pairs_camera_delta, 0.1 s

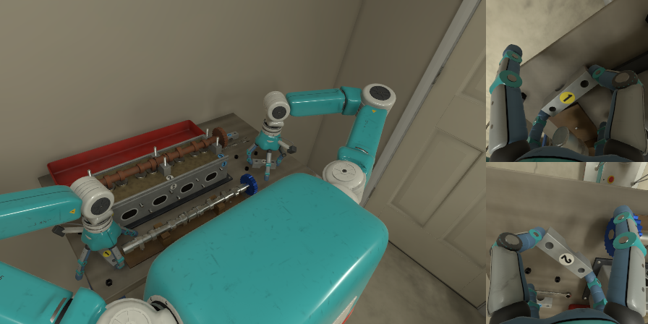R 71 0 1022, -12 76 64, -99 -7 -11, 74, tips 0 -45 123, 78 0 121, 0 43 123, -84 0 118. L -343 235 773, -13 76 64, -80 -46 39, 74, tips 0 45 123, 76 0 122, 0 -43 123, -85 0 118. Base. Camera 732, 12 -76 -64

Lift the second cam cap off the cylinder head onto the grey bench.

R: position x=+18 y=+30 z=+35 rotation rx=+0.5 ry=-3.0 rz=-2.6 grip=-15 thumb thumb_x=+0 thumb_y=+20 thumb_z=-4 index index_x=+0 index_y=+0 index_z=+0 middle middle_x=+0 middle_y=-29 middle_z=-8 ring ring_x=+0 ring_y=+0 ring_z=+0 | L: position x=+0 y=+0 z=+0 grip=-15 thumb thumb_x=+0 thumb_y=-20 thumb_z=-4 index index_x=+0 index_y=+0 index_z=+0 middle middle_x=+0 middle_y=+28 middle_z=-7 ring ring_x=+0 ring_y=+0 ring_z=-1 | base forward=+0 left=+0 turn_left=+0.0
